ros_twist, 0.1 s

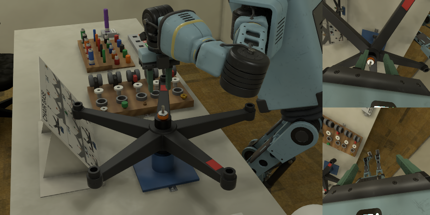R 402 -159 454, 0 0 -100, 0 -100 0, 110. L 236 471 232, -1 0 -100, -66 -75 0, 43. Base. Camera -319 1386 803, 44 -73 -52, -86 -51 0

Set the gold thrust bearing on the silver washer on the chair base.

right_twist: {linear: {x: 0.000, y: 0.000, z: 0.000}, angular: {x: 0.00, y: 0.00, z: 0.00}}
right_gripper: {position: 0.110}
left_twist: {linear: {x: 0.112, y: -0.199, z: 0.031}, angular: {x: 0.00, y: 0.00, z: 0.00}}
left_gripper: {position: 0.043}
cmd_vel: {linear: {x: 0.000, y: 0.000}, angular: {z: 0.00}}
